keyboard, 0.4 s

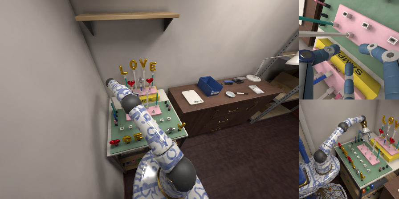R -117 616 607, 61 78 11, -78 62 -10, 40, tips 0 -28 147, 25 14 147, -24 14 147. Base. Head -14 45. Camera 813, 0 71 71, 100 0 0

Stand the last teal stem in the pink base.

> a27 r8 s9 i7 e12 j9
